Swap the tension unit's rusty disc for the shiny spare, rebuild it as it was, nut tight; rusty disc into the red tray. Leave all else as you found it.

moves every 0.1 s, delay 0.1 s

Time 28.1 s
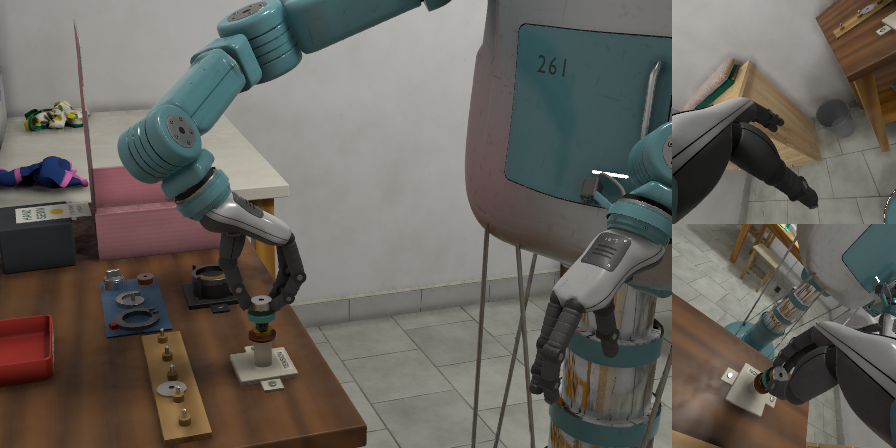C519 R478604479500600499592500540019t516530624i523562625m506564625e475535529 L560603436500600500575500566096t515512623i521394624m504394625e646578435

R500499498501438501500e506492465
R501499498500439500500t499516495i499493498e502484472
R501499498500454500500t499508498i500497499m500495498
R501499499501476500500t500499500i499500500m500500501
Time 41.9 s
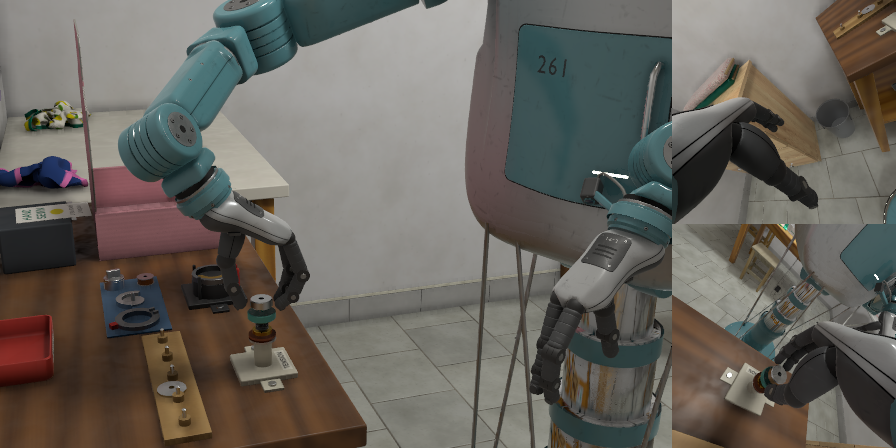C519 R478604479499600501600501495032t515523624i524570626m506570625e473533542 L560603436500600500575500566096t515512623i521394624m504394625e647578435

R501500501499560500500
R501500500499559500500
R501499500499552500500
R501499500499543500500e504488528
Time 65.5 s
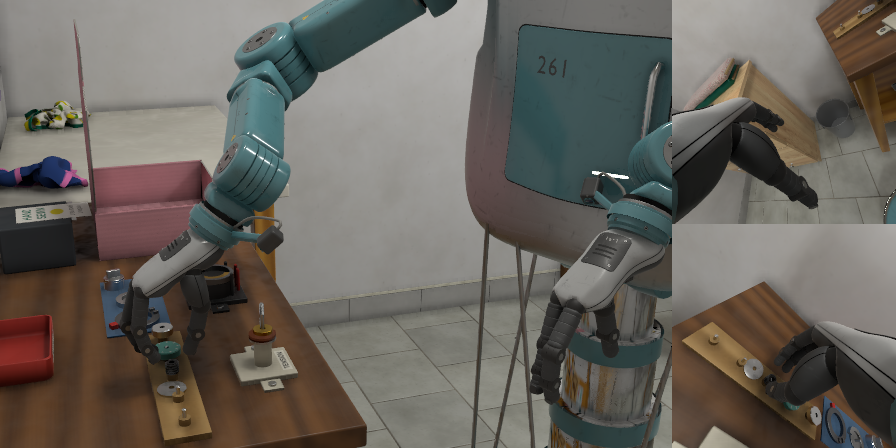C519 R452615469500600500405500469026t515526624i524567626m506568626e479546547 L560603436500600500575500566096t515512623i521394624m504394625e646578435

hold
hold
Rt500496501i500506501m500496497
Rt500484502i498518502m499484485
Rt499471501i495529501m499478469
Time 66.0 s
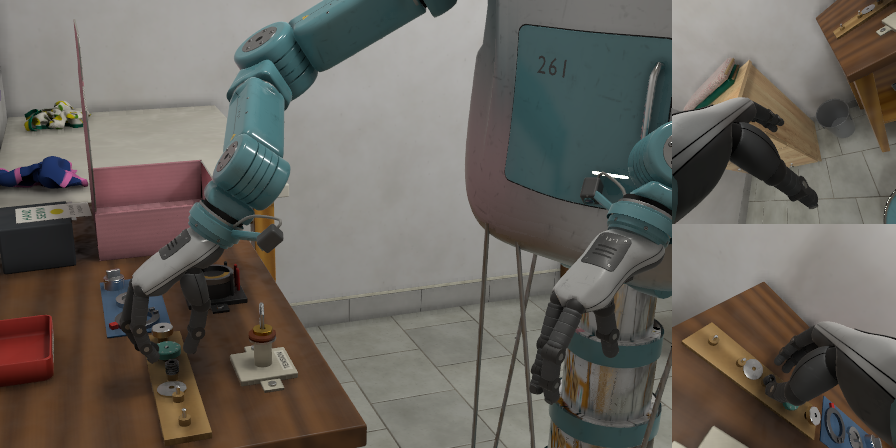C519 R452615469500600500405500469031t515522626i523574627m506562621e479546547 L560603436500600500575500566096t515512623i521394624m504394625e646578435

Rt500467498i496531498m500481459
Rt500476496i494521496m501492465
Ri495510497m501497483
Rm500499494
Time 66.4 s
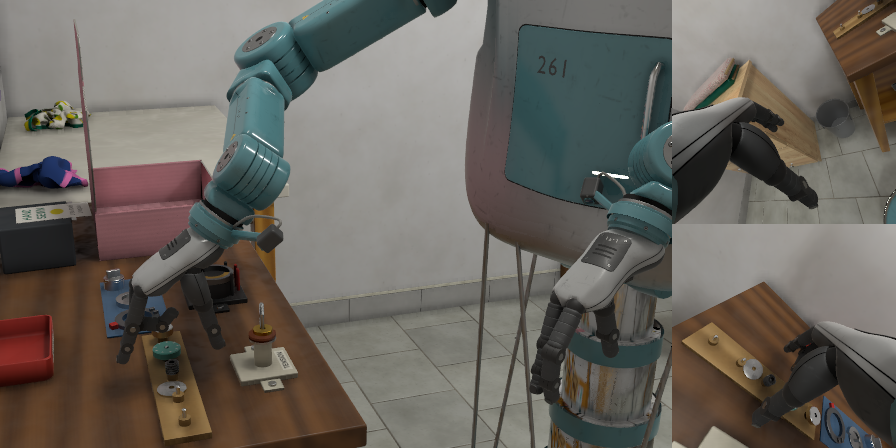C519 R452615469500600500405500469069t515490624i517604624m506543578e479546547 L560603436500600500575500566096t515512623i521394624m504394625e646578435

Rm500500496
hold
R500498500t500509501i500495501
R501492500499500500500t500515501i500489501
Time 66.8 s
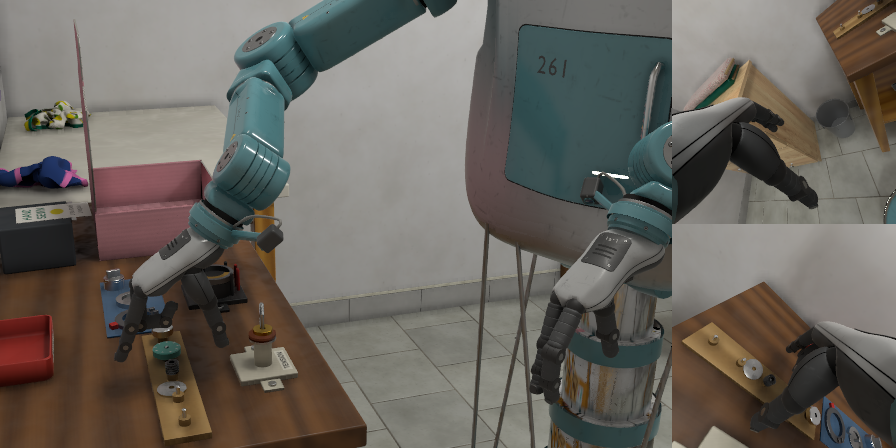C519 R452614469500600500405500469068t515490623i515602625m506543574e479545547 L560603436500600500575500566096t515512623i521394624m504394625e646578435

R503484502t500516498i500488500
R509476504498500499500t500513491
R518472507498500499500t501514483i500492491
R531473513498500499500i501489483
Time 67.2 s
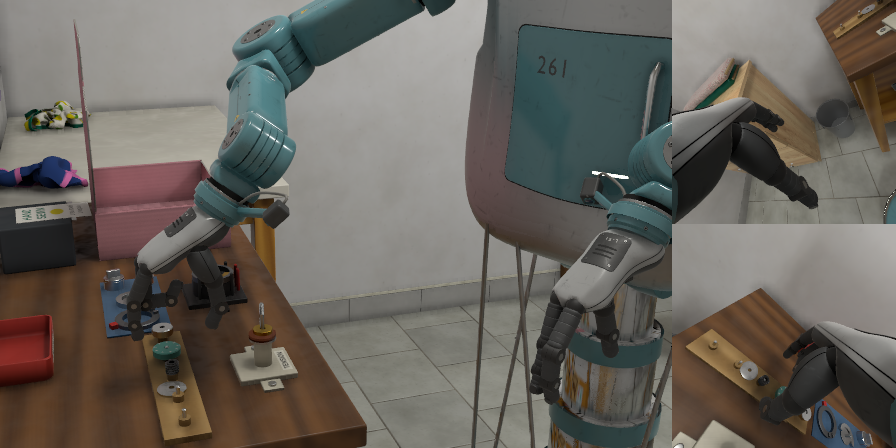C519 R456605470500600497405499469041t516510616i515588624m506543574e478542552 L560603436500600500575500566096t515512623i521394624m504394625e646578435

R541480517498500499500t501511490i501489483e501494519
R545492519498500499500t500510497i501491490e503498517
R541505517498500499500t500504499i501491497
R528517512t500503500i500495500
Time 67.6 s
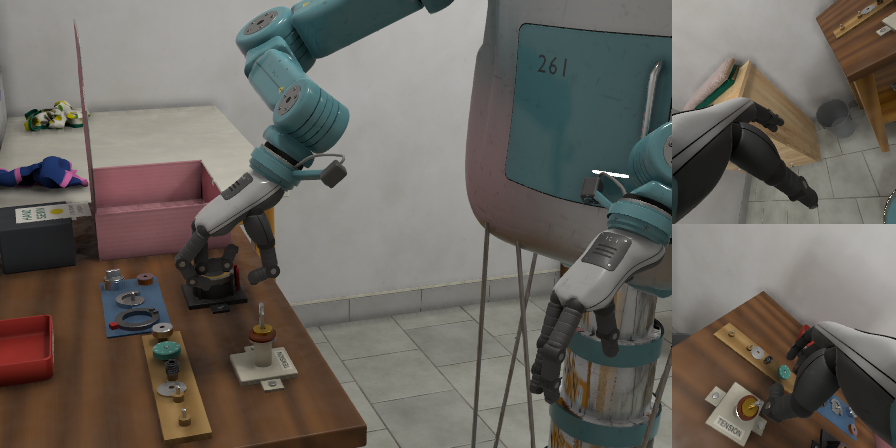C519 R474601477501600494405499469022t516522607i517574608m506543574e479542559 L560603436500600500575500566096t515512623i521394624m504394625e647578435

R514525506500500499500i500496500
R505530502
R501528500500500499500
R500522500t500498499i500498499
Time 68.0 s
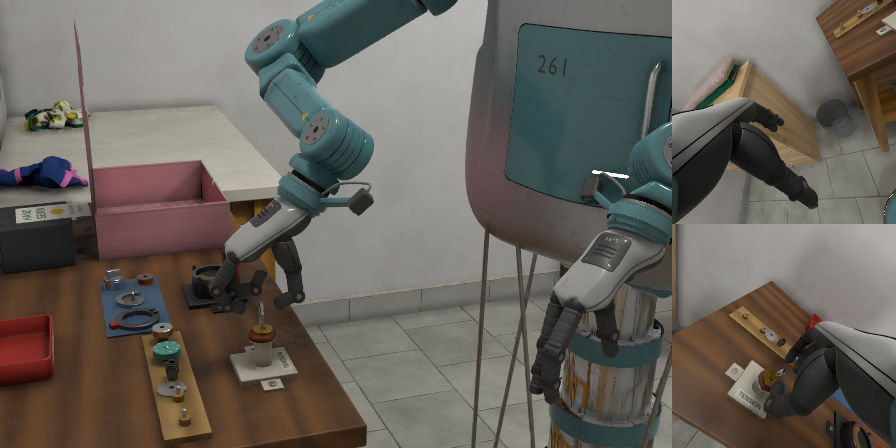C519 R477612479502600494405500469019t517523607i517570608m506543574e482547559 L560603436500600500575500566096t515512623i521394624m504394625e647578435

R500514500t500501499i501496499m500500498
R500507500t500502500i500496500m500500501
R500503500t501504500i501496500m500500501
Rt501504500i501496501
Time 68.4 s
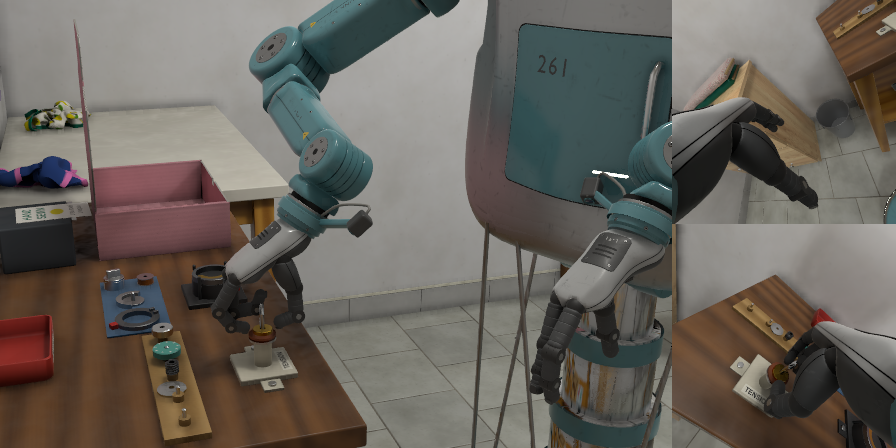C519 R477616479502600493405500469016t517524606i517566607m506543574e483549559 L560603436500600500575500566096t515512623i521394624m504394625e647578435

Rt501504500i501495500
Rt500503500i500495500
Rt500503500i500495500
Rt500500499i500499499
Rt500502498i500497498m500500498
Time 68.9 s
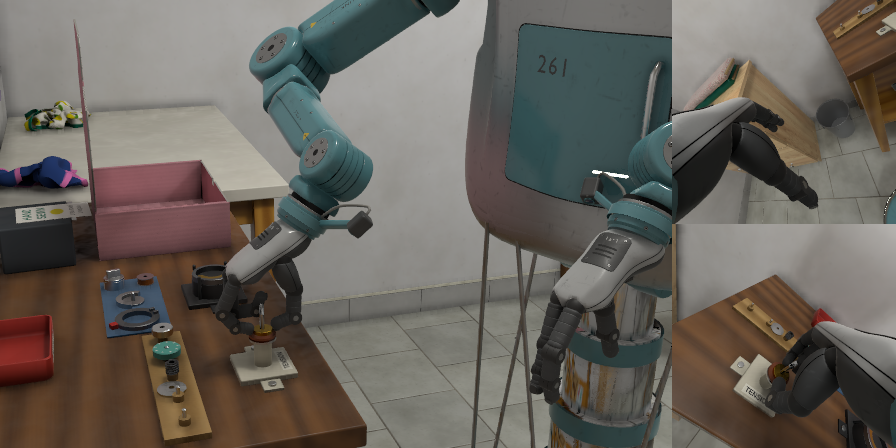C519 R477616479502600493405500469010t517528607i518562608m506543574e483549559 L560603436500600500575500566096t515512623i521394624m504394625e647578435

Rm500500497
Rt501503499i501496499m500500497
R500498500m500500497
R500493500t500504499i501495498m500500497
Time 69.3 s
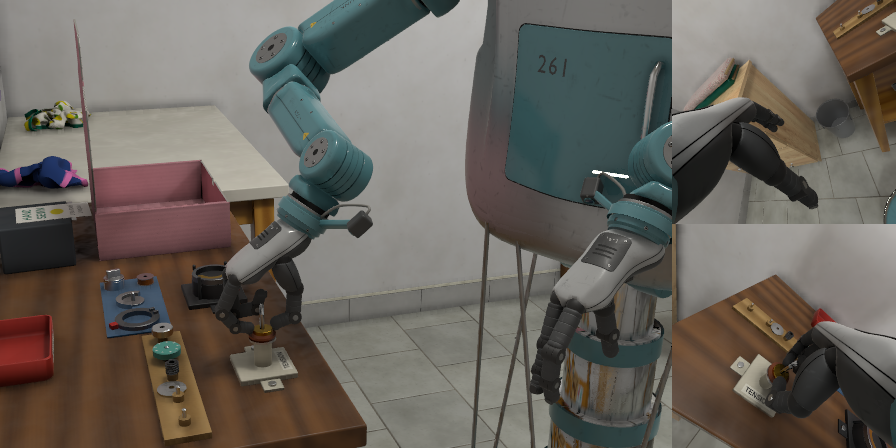C519 R477616479502600493405500469010t518528606i518562608m506543571e483548559 L560603436500600500575500566096t515512623i521394624m504394625e647578435

R500487500i501494497m500500497
R500482500t499505498i501492497m500500497e494491501
R500480500
R500479499m500500497
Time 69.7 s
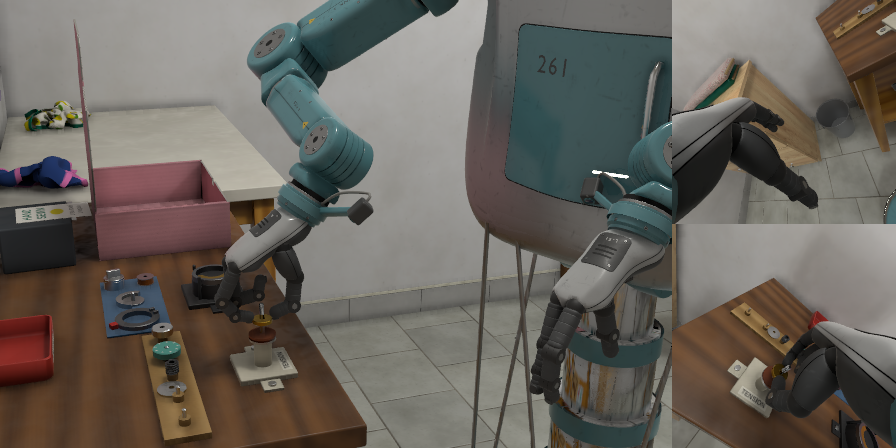C519 R477610479502600493405500469009t518529607i518562608m506543568e481545560 L560603436500600500575500566096t515512623i521394624m504394625e646578435

R499480497
R495481491t500505497m500500497
R489484481
R482490468
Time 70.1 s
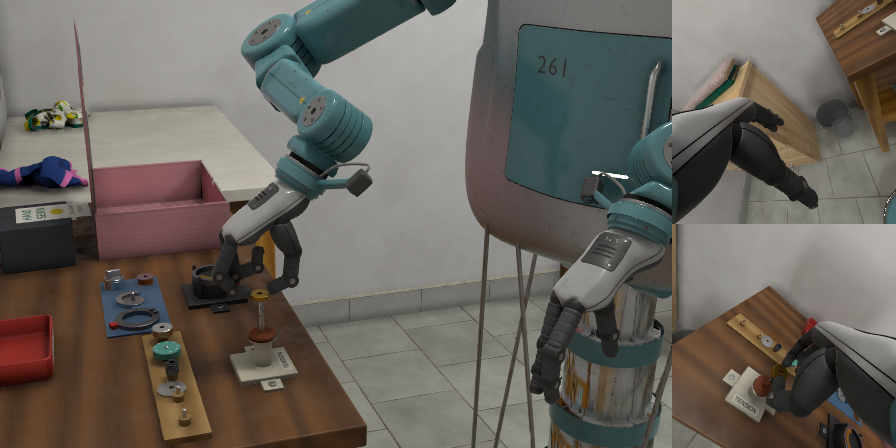C519 R476602477502600493405500469009t518529607i518562609m506543565e479544557 L560603436500600500575500566096t515512623i521394624m504394625e646578435

R477498459m500501499e496502464
R475506454e498504459
R475515454e503507458
R477525458e507510460
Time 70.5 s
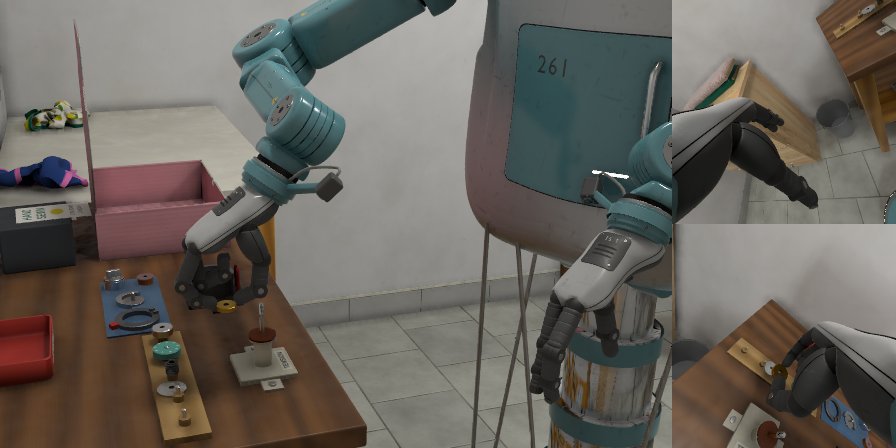C519 R466602459503600494405501469009t518529607i518562609m506544563e479546540 L560603436500600500575500566096t515512623i521394624m504394625e646578435

R481531466e510511465
R488535478499500501500e512512475
R493532488
R497525496
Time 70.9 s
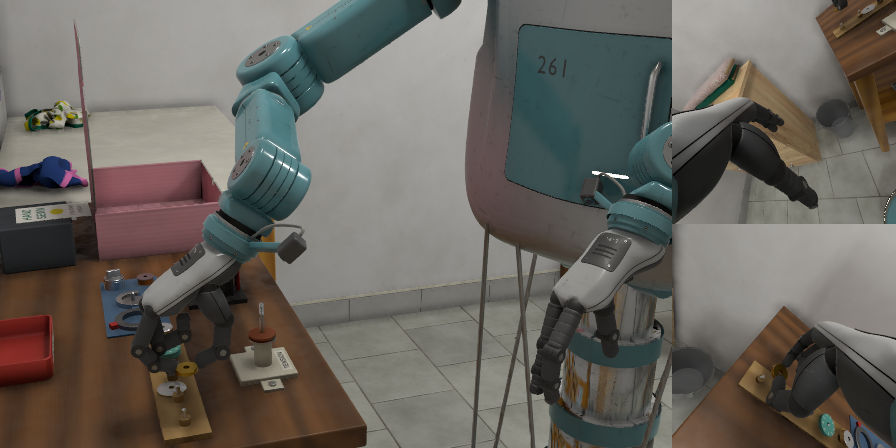C519 R460615446503600494405500469009t518529607i518562609m506544563e483550528 L560603436500600500575500566096t515512623i521394624m504394625e646578435

R499517499
R500508501
hold
hold
